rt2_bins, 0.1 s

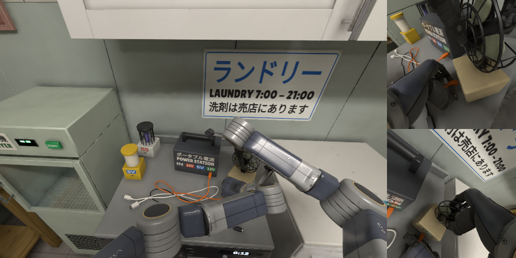R 579 -238 990, -5 -16 -99, 86 -50 4, 30, tips 12 25 123, 20 64 125, 4 75 125, -13 72 122, -27 66 109. L 522 -202 869, 33 -22 -92, -62 -78 -4, 2, tips 17 -34 106, 18 -57 108, 7 -45 62, -10 -43 55, -22 -42 50. Base. Camera 119 -8 1462, 82 -6 -57, -8 -100 0

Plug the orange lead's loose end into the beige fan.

0 128 128 128 128 129 128 215 128 128 128 128 128 128 128 128 128 128 128 128 128 128 128 128 127 128 128 128 128 255 128 127 127 128 129 127 128 128 128 128 128 128 128 128 128 128 128 128
